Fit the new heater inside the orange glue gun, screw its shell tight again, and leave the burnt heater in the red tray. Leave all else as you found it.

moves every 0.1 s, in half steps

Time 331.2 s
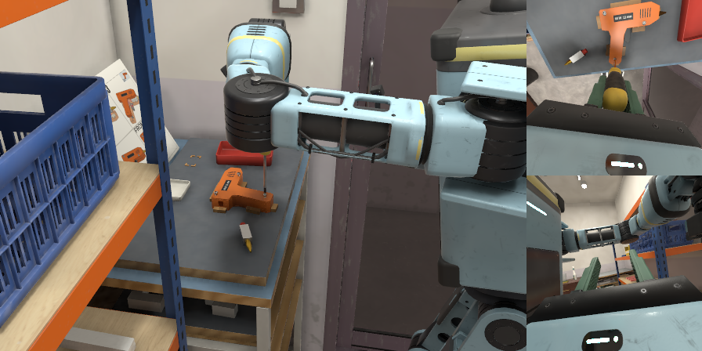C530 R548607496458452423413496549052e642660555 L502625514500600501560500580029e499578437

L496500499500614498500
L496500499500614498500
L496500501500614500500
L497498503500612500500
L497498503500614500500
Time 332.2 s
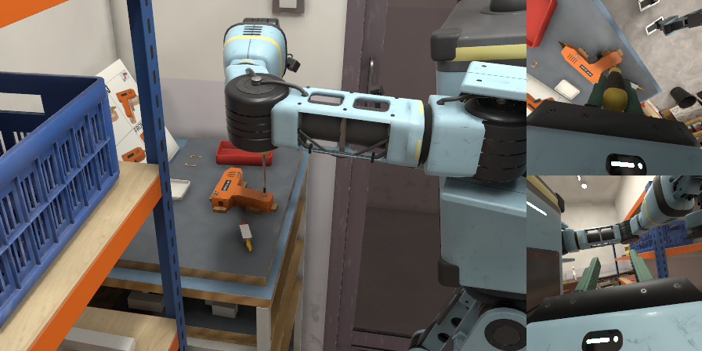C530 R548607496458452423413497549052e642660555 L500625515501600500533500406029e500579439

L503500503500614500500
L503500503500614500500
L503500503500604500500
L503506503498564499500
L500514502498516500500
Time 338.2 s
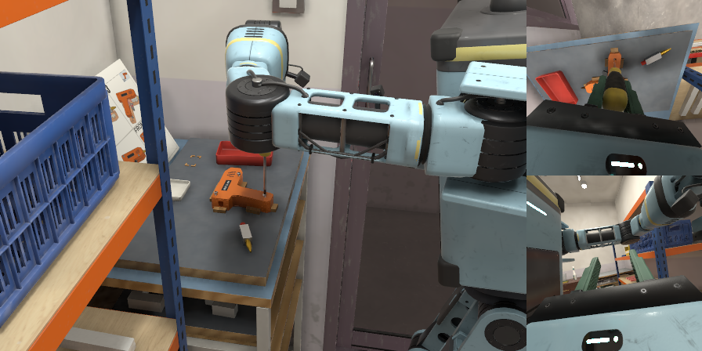C530 R548607496458452423413497549052e642660555 L501627516500600500457500410029e500580440

L497504497500388500500
L497504495500386500500
L499504494500384500500
L501504496499384502500
L503504495499386502500
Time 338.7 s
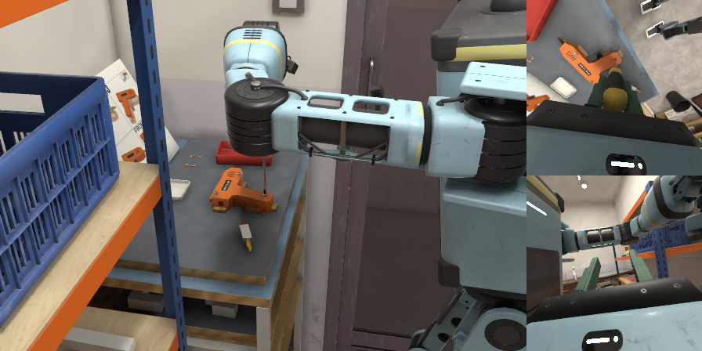C530 R548607496458452423413497549052e642660555 L500627515501600500559500419029e500580439

L503504495500386500500e498496492
L503504495500382500500
L503504495500384500500
L503504497500384500500
L506504499500384500500
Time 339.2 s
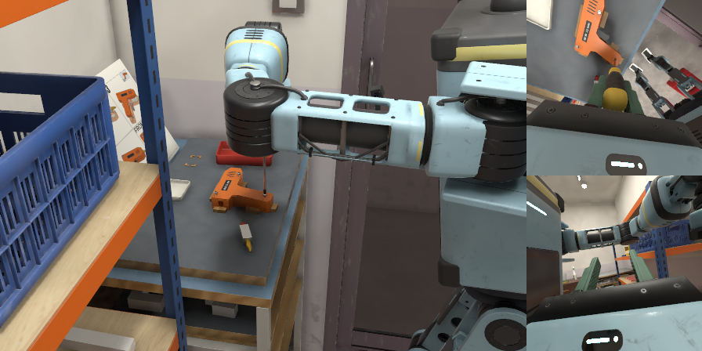C530 R548607496458452423413497549052e642660555 L501627514500600501599499514029e499580437

L506504499500384500500
L504504501500386500500
L504504501500384500500
L505504503500384500500
L503504503500384500500
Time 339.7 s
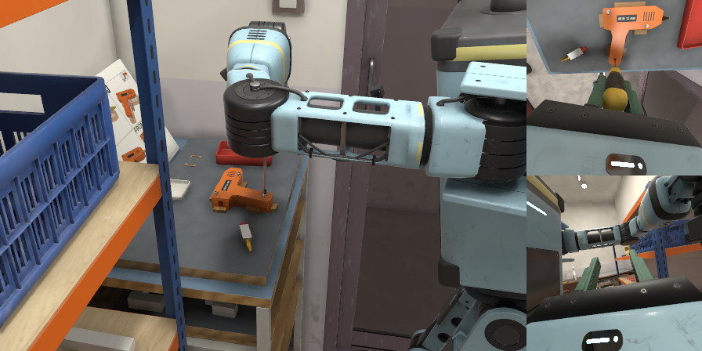C530 R548607496458452423413497549052e642660555 L502626514499600501533499594029e499580438

L503504505500384500500
L501504506500384500500
L501504504500386500500
L499504504500384500500
L499504504500392500500
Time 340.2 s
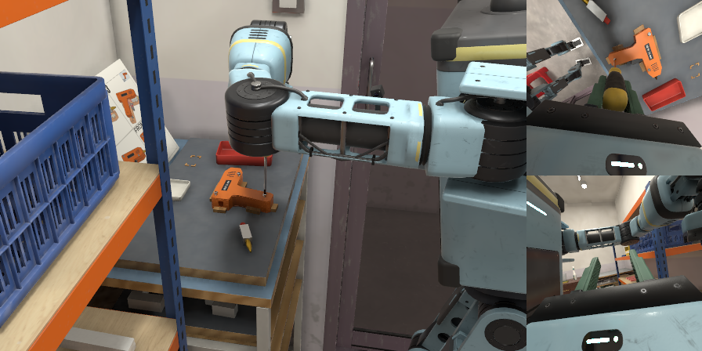C530 R548607496458452423413497549052e642660555 L503626516499600500432499573029e500581440

L499504502500432500500
L500504500500476500500
hold
hold
L500496500500506500500
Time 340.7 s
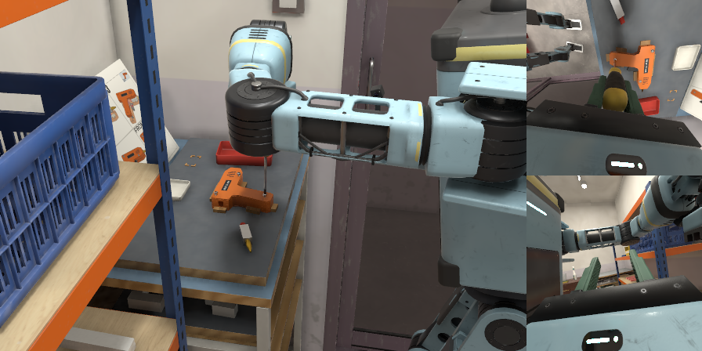C530 R548607496458452423413497549052e642660555 L502626516499600500413499549029e500581440

L500490500500518500500
L501488498500556500500
L501494496500594498500
L501500496500610498500
L501500496500612500500
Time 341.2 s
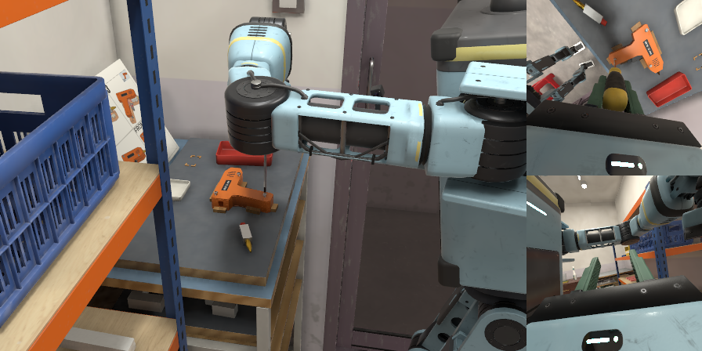C530 R548607496458452423413496549052e642660555 L503625515500600500458500591029e500580439

L499500496500612500500
L497500497500614500500
L497500497500614500500
L497500497500612498500
L495500497500612498500
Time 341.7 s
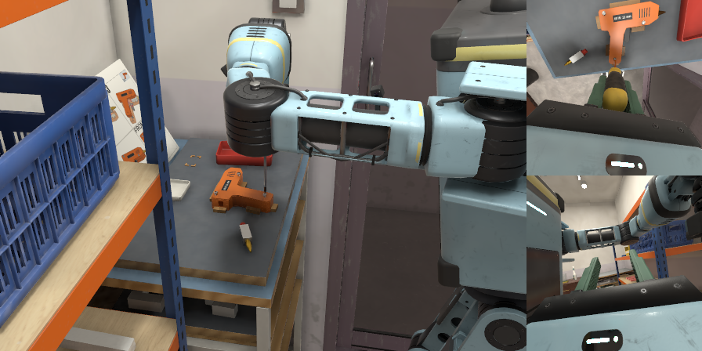C530 R548607496458452423413496549052e642660555 L502625514500600501560499580029e499580438

L495500497500614500500
L496500499500614500500
L494500501500612500500
L495500503500614500500
L497500503500616500500
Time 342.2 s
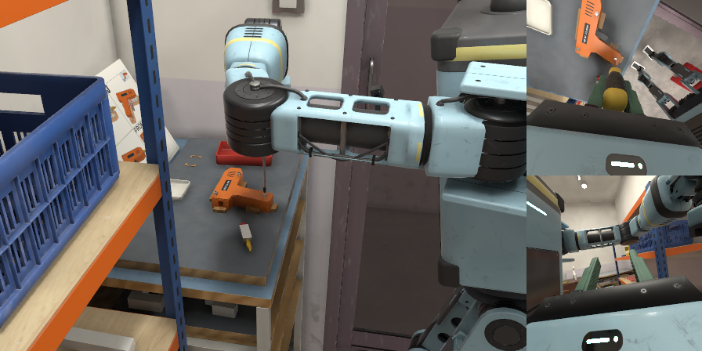C530 R548607496458452423413497549052e642660555 L501625514500600501599500485029e499580438

L497500503500614500500
L497500505500614498500
L499498504500612498500
L501500504500614500500
L501500506500614500500
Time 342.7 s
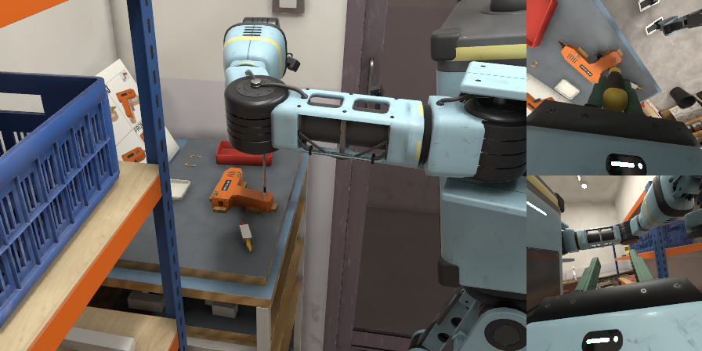C530 R548607496458452423413497549052e642660555 L500625515501600500534500406029e500580439

L501500506500614500500
L503500503500614500500
L503502503500606500500
L502506501500566500500
L500512500498514500500
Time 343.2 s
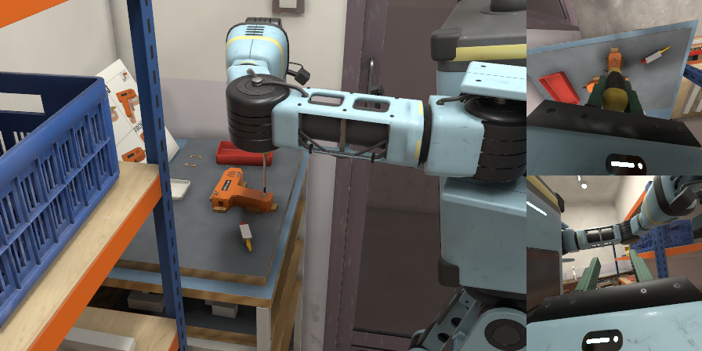C530 R548607496458452423413497549052e642660555 L501625516500600500447500415029e500580440

L498510499498454500500
L497504497500408500500
L497504495502388500500
L499504494500382500500
L499504496500382500500
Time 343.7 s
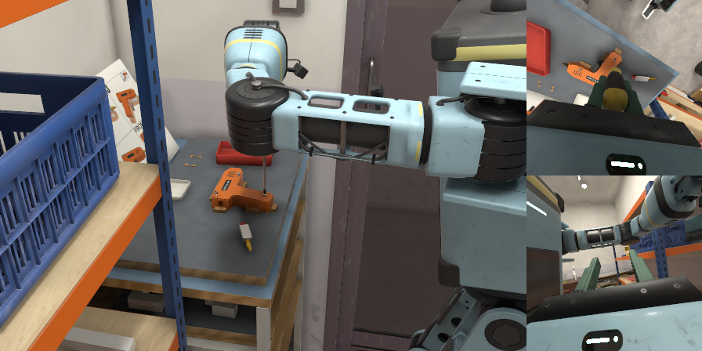C530 R548607496458452423413497549052e642660555 L500626516501600500520500402029e500581440

L501504496500382500500
L503504495500384502500
L503504495500386502500e498496492
L503504495500388500500
L503504495500388500500
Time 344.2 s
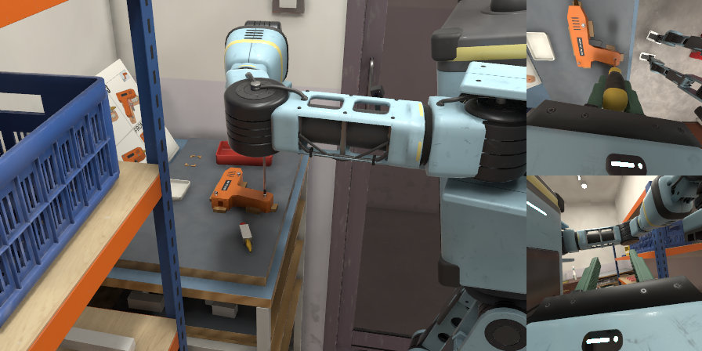C530 R548607496458452423413497549052e642660555 L501626514500600501596500471029e499580438

L503504497500388500500
L504504499500390500500
L506504499500390500500
L506504501500388500500
L504504501500388500500
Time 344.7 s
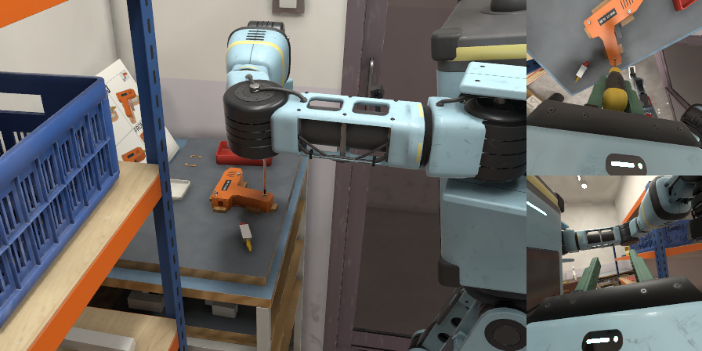C530 R548607496458452423413497549052e642660555 L502626514500600501573499569029e499581438

L505504503500388500500
L503504503500386500500
L503504503500384500500
L501504504500382500500
L501504504500382500500
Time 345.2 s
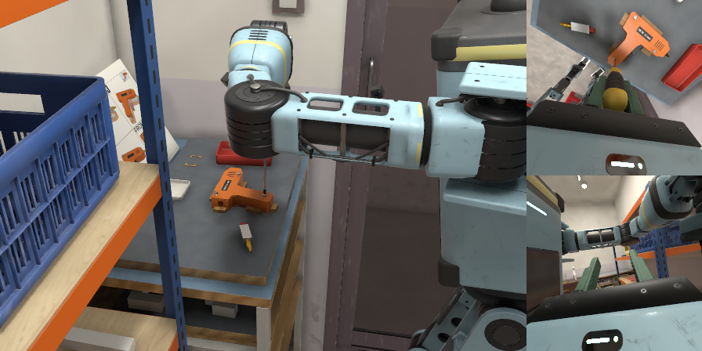C530 R548607496458452423413497549052e642660555 L503626515499600500474499596029e500581439

L499504504500382500500
L499504504500382500500
L499504504500410500500
L500504502500456500500
hold
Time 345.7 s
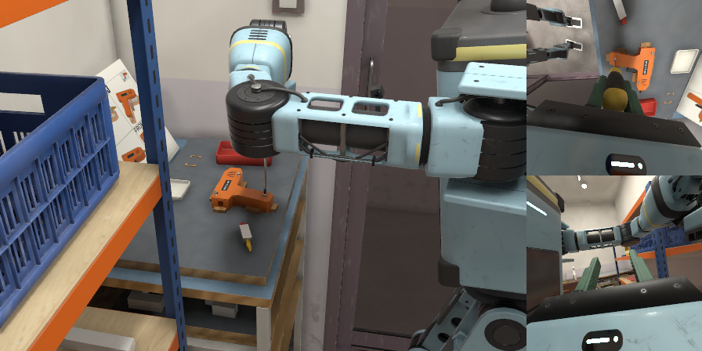C530 R548607496458452423413497549052e642660555 L502626516499600499411499545029e500582441

hold
L500484500
L501464496
L510452481500508500500e496466484
L520456464500518498500e493454465
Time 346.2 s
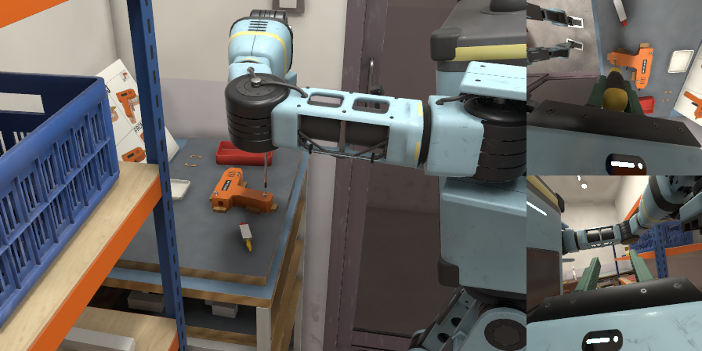C530 R548607497458452423413497549052e642660555 L503620514499600500411499545029e500578439

L535466440500528498500e490460445
L546474419499538496500e490462426
L551478407499544496500e492470419
L553476405497544497500
L555476406497544497500
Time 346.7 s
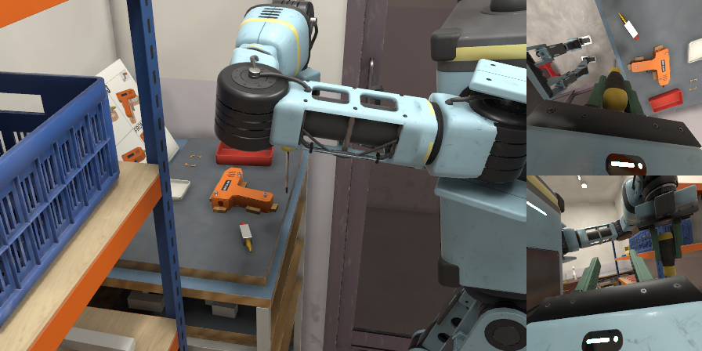C530 R548607496458452423413496549052e642660555 L516612493501600499432501573029e498569420

L553478407499544496500
L547480416499540496500
L540482430499534496500
L531486449500524498500
L519492467498516499500
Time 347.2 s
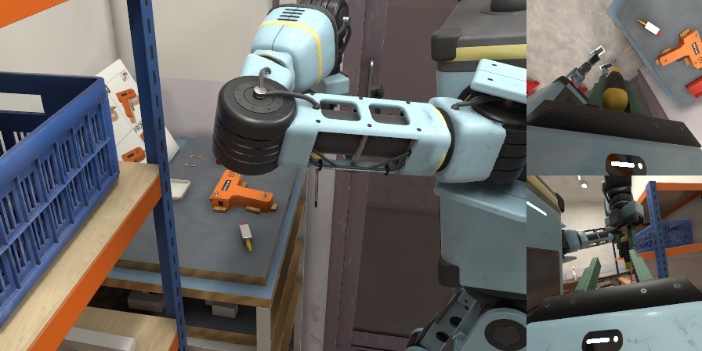C530 R548607496458452423413496549052e642660555 L528607473503600499460502592029e499568403

L508496484
hold
hold
hold
B501502502
B502507505
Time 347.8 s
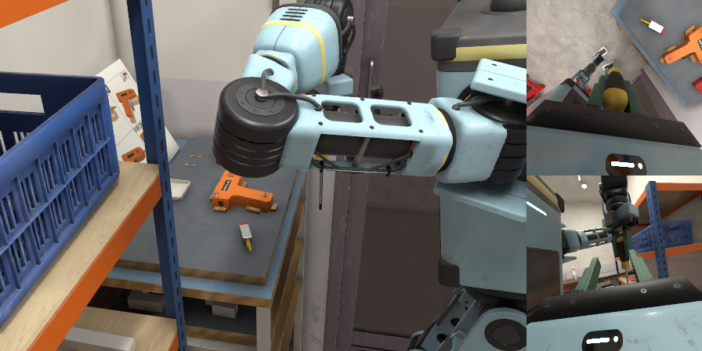C530 R548607496458452423413496549052e642660555 L529607470503600497463503593029e499568402

B503512508
B505517511
L497500497502500500500 B506521513
B507525516
B508529519
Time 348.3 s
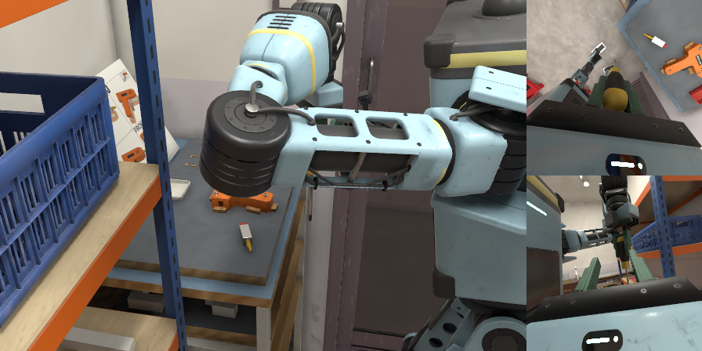C530 R541607486462452421411497545052e632660548 L522607459503600498459503591029e496569389

B508532521
B509533522
B509535523
B510537524
B510537524
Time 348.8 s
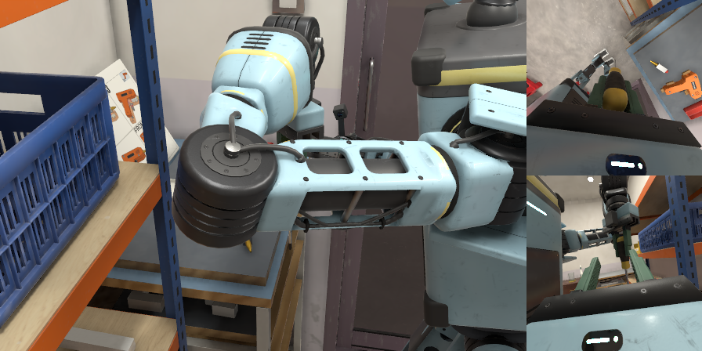C530 R528607464469452418407497538052e613660534 L512607436503600499451503587029e492569364

B510536524
B509535524
B509534523
B508532521
B508529519
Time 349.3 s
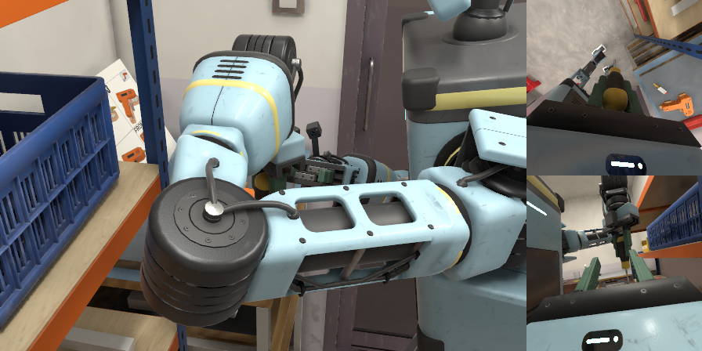C530 R517607441476452416404497529052e596660519 L503607412503600499444503583029e490569338

B507526517
B506521514
B505517512
L503498503 B504513509
B502508506
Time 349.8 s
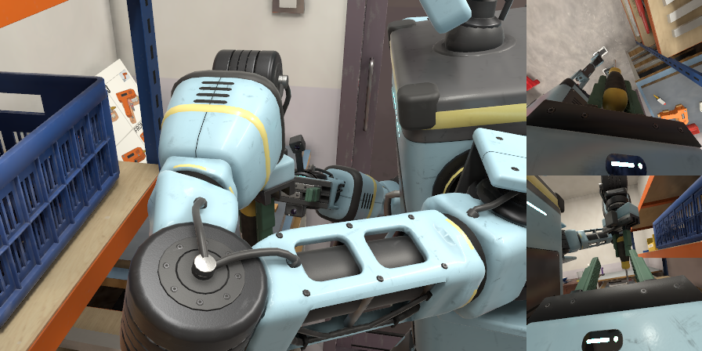C530 R511607427481452415403497524052e586660509 L499607397504600499439503579029e490569323

B501504502
hold
hold
hold
hold
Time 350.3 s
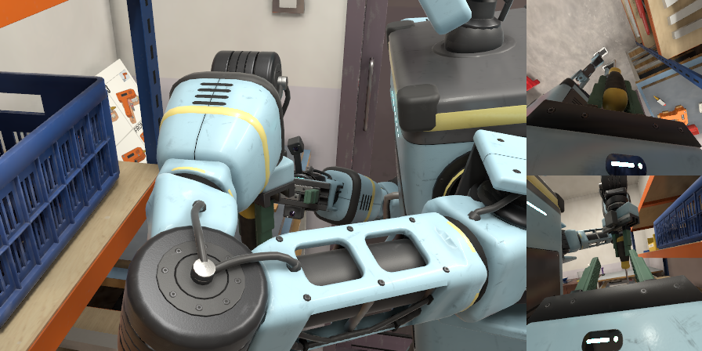C530 R511607426481452415403497524052e585660508 L499607396503600499439503579029e490568322

hold
R494508518506492484468
R489516538514486466500
R486522551520484454500
R483526558524482447500
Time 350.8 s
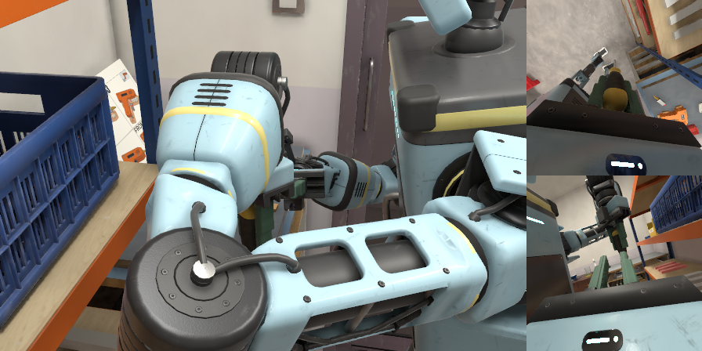C530 R509610433479464409403516516020e582654523 L499607396503600499439503579029e490568322

R484526560523484443500
R484526560522488441500
R482528560522492441500
R482528562522496441500
R482528562522500441500
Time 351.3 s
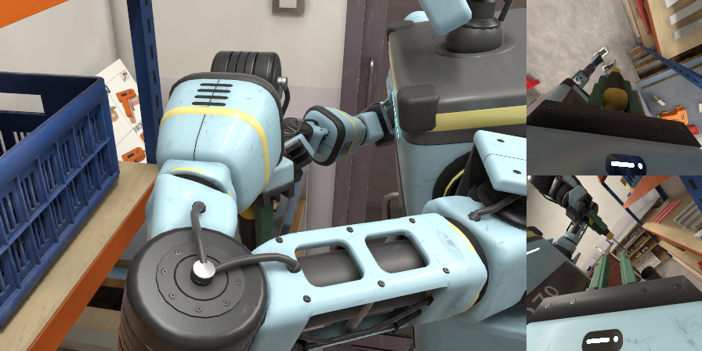C530 R504617450478498403424563516020e576630551 L499607396504600499439503579029e490568322

R485528564524502440500
R485528564524506440500
R483526564522510441500
R483526566522514441500
R483528566525518442500
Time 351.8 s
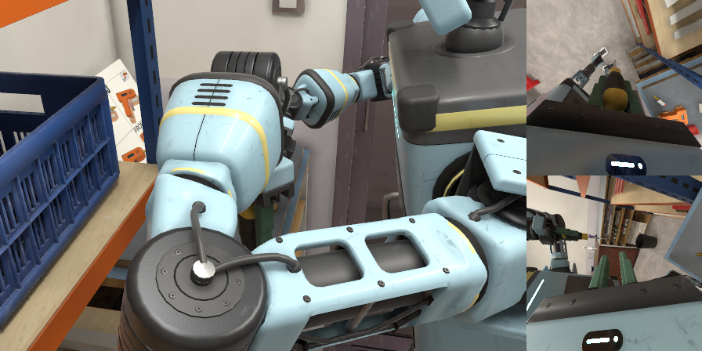C530 R499625468479531407470588537020e574608563 L499607396504600499439503579029e490568322

R483528566525520444500
R485526565523524445500
R485526565524528447500
R484526568526530448500
R486524567525532453500
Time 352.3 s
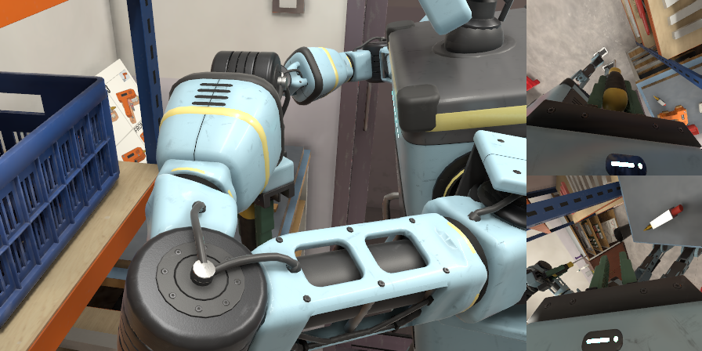C530 R495632486483562423526578557020e573598565 L499607396503600499439503579029e490568322

R486524569526536454500
R484524570528538456500
R484524568529540458500
R484524570527544460500
R486524569528546464500
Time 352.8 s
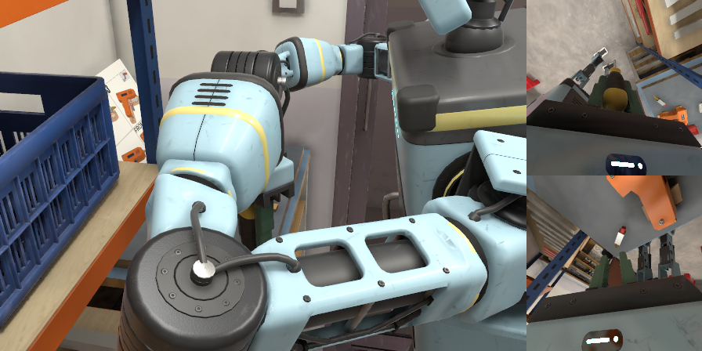C530 R491638506488584447574543552020e568596565 L499607396503600499439503579029e490568322

R486522569531546468500
R485522572532548471500
R485522572531550474500
R484522570532552478500
R486520569533552482500
